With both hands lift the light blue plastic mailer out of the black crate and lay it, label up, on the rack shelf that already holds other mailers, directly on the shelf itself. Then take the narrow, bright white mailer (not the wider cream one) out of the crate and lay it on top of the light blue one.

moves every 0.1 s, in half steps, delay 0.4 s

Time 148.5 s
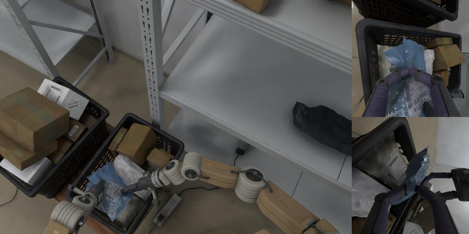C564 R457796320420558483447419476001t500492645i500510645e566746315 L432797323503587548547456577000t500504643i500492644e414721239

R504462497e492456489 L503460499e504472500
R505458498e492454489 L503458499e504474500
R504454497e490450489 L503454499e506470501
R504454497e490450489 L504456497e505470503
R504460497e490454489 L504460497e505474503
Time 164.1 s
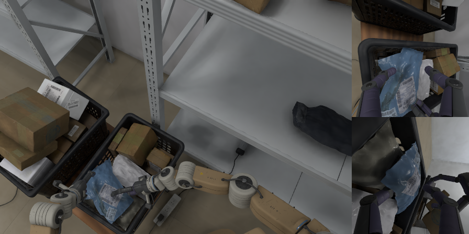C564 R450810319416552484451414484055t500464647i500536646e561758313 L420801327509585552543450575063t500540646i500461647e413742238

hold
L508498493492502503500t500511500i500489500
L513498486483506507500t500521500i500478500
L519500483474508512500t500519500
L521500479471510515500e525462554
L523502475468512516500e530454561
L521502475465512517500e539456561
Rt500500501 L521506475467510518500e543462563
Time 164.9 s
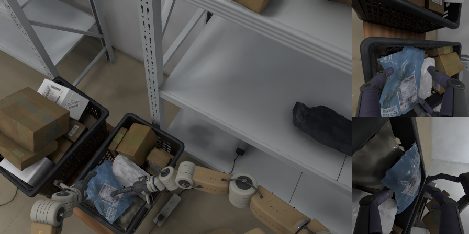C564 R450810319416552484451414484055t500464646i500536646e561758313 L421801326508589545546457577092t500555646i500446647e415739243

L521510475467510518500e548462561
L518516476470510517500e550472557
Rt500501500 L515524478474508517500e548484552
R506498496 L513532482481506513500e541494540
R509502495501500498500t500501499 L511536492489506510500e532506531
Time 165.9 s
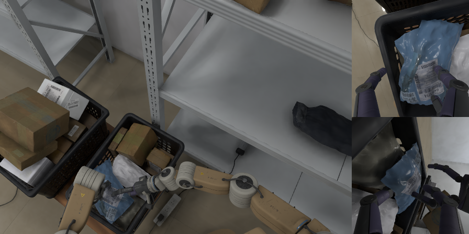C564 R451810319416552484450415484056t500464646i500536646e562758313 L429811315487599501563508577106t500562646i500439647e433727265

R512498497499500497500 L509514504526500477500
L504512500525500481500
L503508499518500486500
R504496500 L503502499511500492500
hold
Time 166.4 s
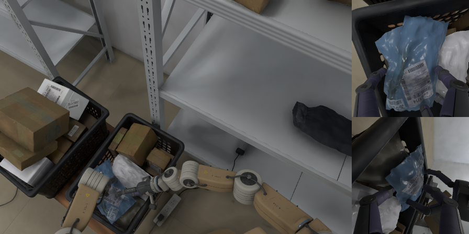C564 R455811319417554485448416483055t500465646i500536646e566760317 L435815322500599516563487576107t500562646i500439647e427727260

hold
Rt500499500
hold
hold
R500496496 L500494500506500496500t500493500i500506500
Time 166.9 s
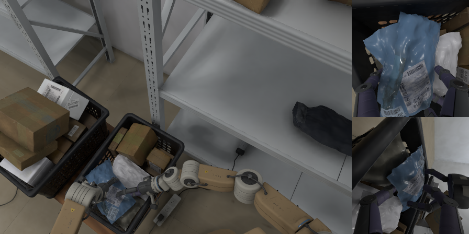C564 R455811319418555484448416483055t500465646i500536646e566759317 L435816322507597525562477575107t500562646i500439647e422730254

R496496494 L498490504510500494500t500487500i500512500
R495496491 L496488503513500491500i500512500
R495496491 L498488504513502491500t500493500i500511500
R497498492 L499490502515502492500t500497500i500505500
R496498494t500501500 L499490502513502491500t500497500i500505500
R496496494 L499490502514500489500t500502500i500509500
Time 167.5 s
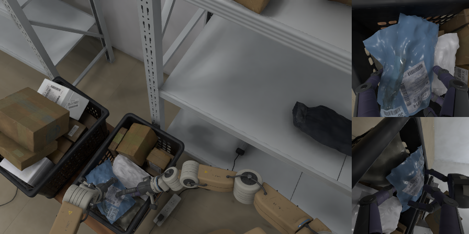C564 R454811318418555484448416483056t500464646i500536646e565759316 L435815323510595529561471574090t500553646i500446647e419731251

R495496491 L500490504514500489500t500500499i500503500
R495496491 L499492502513502491500t500498500i500506500
R496498494 L499492502513502491500t500488500i500517499
R496496494 L500490504514500489500t500498500i500506500
R497496492 L500492504513500491500i500497500
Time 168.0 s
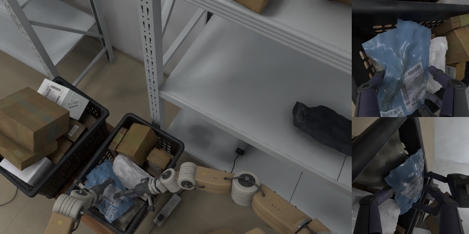C564 R452811317418555484448416483055t500464646i500536646e563759314 L434814324518590540559458569079t500549646i500454646e415733243

R499496493 Li500493500
L503494499504500497500i500495500
hold
hold
Rt500502500 L503498499i500502500
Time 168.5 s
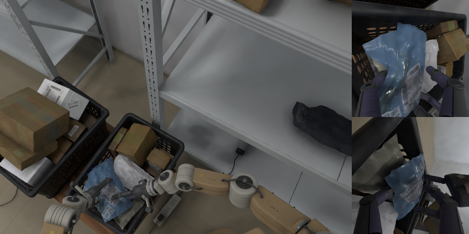C564 R450811315418555484448416483056t500464646i500536646e561759313 L433812325525583550556446563076t500545646i500454646e412736238

Li500503500
Li500504500
Li500504501
Li500505501
hold
Li500505500
hold
Rt500503500i500498500 Lt500499500
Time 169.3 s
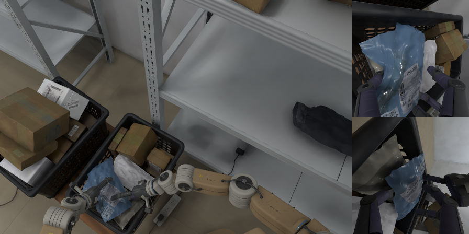C564 R450811315418555484448416483055t500464646i500536646e561759313 L433812325526583550555445563077t500546646i500453647e412736237

Rt500505500i500495500 L501496498t500496500i500505500
R505498498t500505500 L500496496503500499500t500495500
R507498499t500505500i500495500 L500496496t500495500i500505500
R507498499t500505500i500495500 L500498496503500499500t500495500i500505500
Rt500505500i500495500 L500496496t500495500
R505498498t500505500i500495500 L498496495503500499500t500495500i500505500
R505498498t500506500i500495500 L497496496t500496500i500505500
R507498499t500506500i500495500 L497498496501500498500t500496500
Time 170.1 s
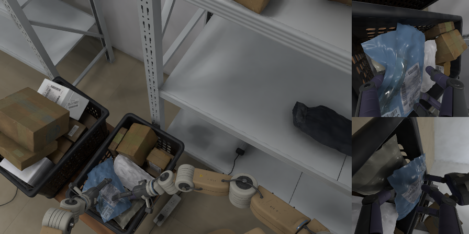C564 R451811315418555485448416483044t500469646i500531647e562759313 L433812325526582551555444562068t500540646i500456647e412736236

R507498499t500506500i500495500 L498496495501500498500t500496500i500505500
Rt500506499i500495500 L498496495504500497500t500496501i500505500
R505498498t500506499i500495500 Lt500496501i500505500
R505498498t500506499i500495500 L500498496t500495500i500505500
R507500499t500505500i500495500 Lt500494500i500505500
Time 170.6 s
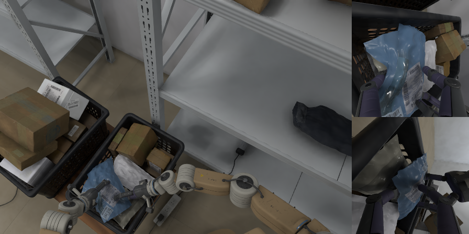C564 R452812316418555484448416483030t500477647i500523646e563759314 L432812324527581552554442561059t500533646i500458647e411737234

Rt500505500i500495500 L500498496t500494500i500505500
R507498499t500505500i500495500 L499496497t500494500i500505500
Rt500506500i500494500 L497498496t500494500i500505500
R506498501t500507499i500494499 L498498495t500494499i500505499
R505498498t500507499i500493499 Lt500494499i500506499
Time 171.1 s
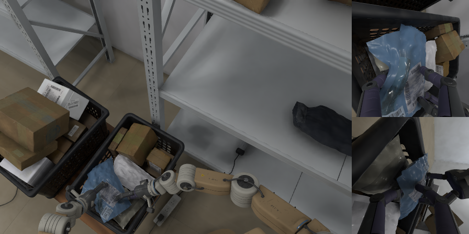C564 R452813316418555484448416483017t500483646i500517647e563760314 L431812323528580553553441560048t500526646i500462647e411737233

R505498498t500508499i500493499 L500496496t500494500
R505496498t500502499i500493499 L499496497i500505500
Rt500505498i500494498 L497498496t500495500i500505500
Rt500515493i500480491 L497500496t500494500i500505500
Rt500524488i500469482 L498500495t500494499i500506499
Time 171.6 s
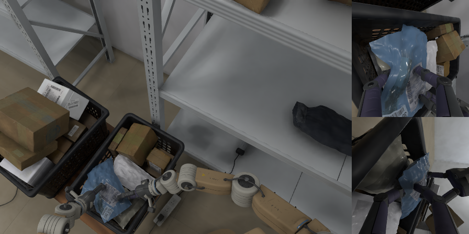C564 R453813316418555484448416483009t500488647i500513648e564760314 L430813322528580553553441560036t500517646i500465647e411737232

Rt500526485i500464477 L500500496t500493499
Rt500523487i500465478 L500500496t500493499i500506499
R501496498 L498500495
L499500497t500498499
Li500506500
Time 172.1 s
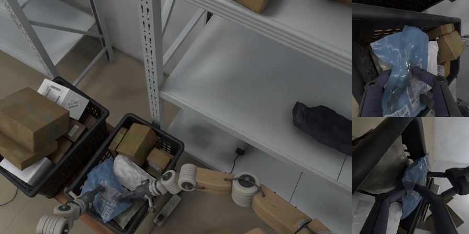C564 R453813316418555484448416483001t500493646i500510647e564760314 L429813322528580553553441560028t500512647i500468647e410737231

hold
Lt500497499i500502500
L501496498t500487494i500516495
Lt500479489i500529489
Lt500476486i500536485
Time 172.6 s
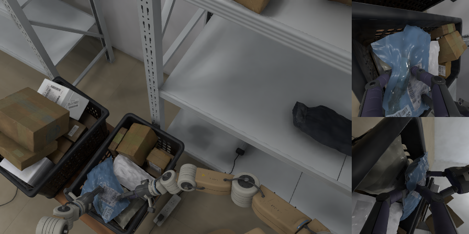C564 R453813316418555484448416483000t500495645i500511648e564760314 L429814321528580553553441560025t500510647i500469647e410738231

Ri500463476 Lt500480489
Lt500481490i500527488
hold
Li500527488
Lt500481489
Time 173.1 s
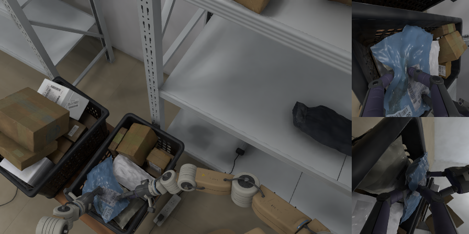C564 R453813316418555484448416483000t500497644i500513649e564760314 L429814321528580553553441561004t500501643i500481644e410738231

Li500528488
hold
Lt500481488i500529487
Lt500480488
hold
hold
Li500530486
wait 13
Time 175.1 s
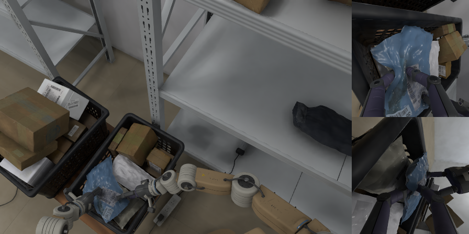C564 R453813316418555484448416483000t500497643i500513649e564760314 L429814321528580553553441560001t500499644i500481645e410738231

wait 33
L500496496
L499496493t500489493i500523490
L500494496501500498500t500512500i500505498
L503490499t500527502i500490501
L505490503503500499500t500529500i500485501
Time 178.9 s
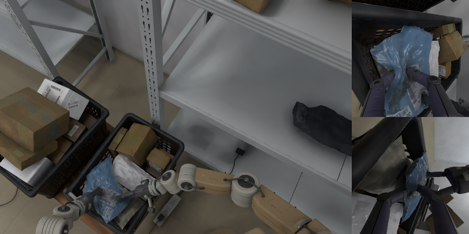C564 R453813316418555484448416483000t500497643i500513649e564760314 L429814321528580553553441560001t500499644i500481645e410738231

L505488503t500524499i500486501
L505490503t500514499i500491500
L505488503501500498500t500503500i500495500
R504496497 L508490502t500497500i500501500
L506490501503500499500i500503500
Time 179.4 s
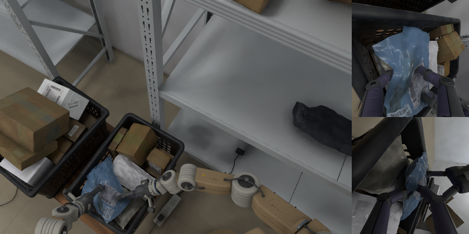C564 R453813316418555484448416483000t500498643i500513649e564760314 L429813321529579554553440560049t500532646i500467647e410738230

L505490503t500498500i500504500
L505492503i500504500
L507492503i500504500
Li500504500
L504494500
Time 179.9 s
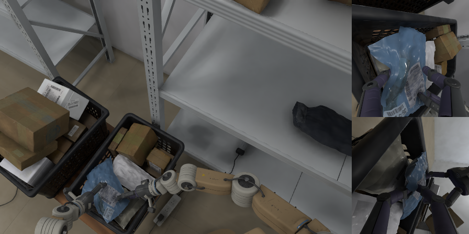C564 R453813316418555484448416483000t500498643i500513649e564760314 L430811322530578555552438559053t500534646i500464647e410737230

hold
hold
hold
hold
hold
hold
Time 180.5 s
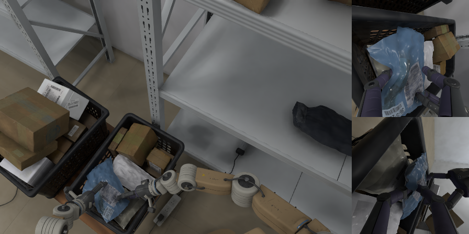C564 R453813316418555484448416483000t500498643i500513649e564760314 L430810323530578555552438559050t500534646i500467647e410737231

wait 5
Li500503499
hold
Li500502499
hold
hold
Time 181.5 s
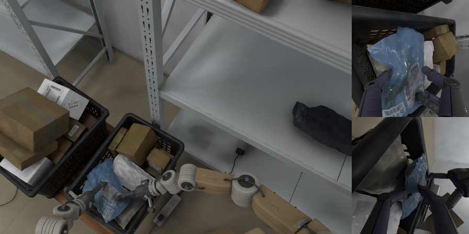C564 R453813316418555484448416483000t500498643i500513649e564760314 L430810323530578555552438559050t500534646i500467647e410737231

hold
hold
Li500501500
hold
hold
hold
Li500501500
hold
hold
hold
Li500502500
Ri500461475
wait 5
Li500502500
hold
hold
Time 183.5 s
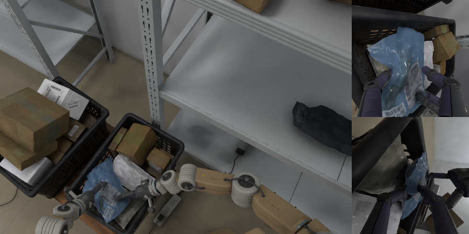C564 R453813316418555484448416483000t500498643i500514649e564760314 L430810323530578555552438559051t500534646i500467647e410737231

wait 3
Li500503500
hold
Ri500462476
Lt500496500i500506500
L503500499
L503504499t500496501
L503504499t500496500i500506499
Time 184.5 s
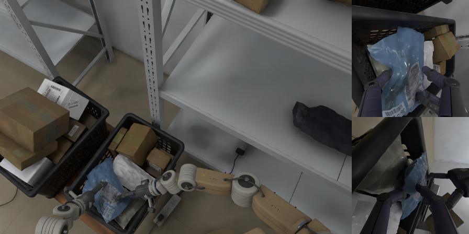C564 R453813316418555484448416483000t500496644i500513648e564760314 L430810323530578555552438559050t500534646i500467647e410737231

L502502501t500495500i500506500
L502500501t500495500
L502500501t500495500i500505500
Lt500495500i500506499
L503498499t500495500i500506499
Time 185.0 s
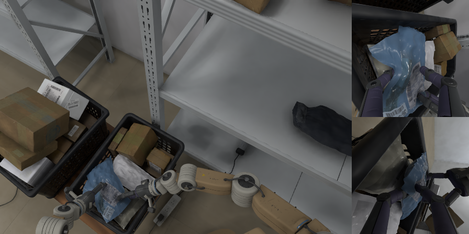C564 R453813316418555484448416483000t500496645i500512648e564760314 L430812323530578555552438559038t500527646i500473647e410738231

L501498498t500495500i500506499
Lt500495500i500506500
L500498496t500495500
L500496496t500495500i500506500
L498496495t500494500i500507499
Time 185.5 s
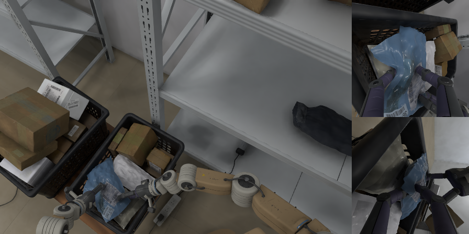C564 R453813316418555484448416483000t500495645i500512648e564760314 L430812323530578555552438559025t500519646i500477647e410738231

L498496495t500494500i500507499
Lt500494499i500508499
L500496496t500493499
Lt500493499i500503499
Lt500495499
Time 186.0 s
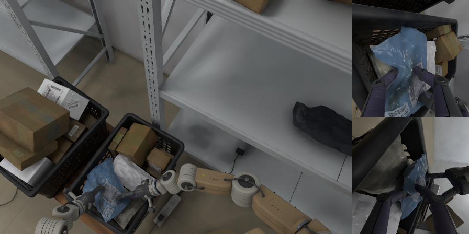C564 R453813316418555484448416483000t500496645i500512648e564760314 L429812322530578555552438559015t500513647i500481648e410738230

Lt500489495i500518493
Lt500482490i500532485
Lt500477486i500539479
Li500534481
R504494497
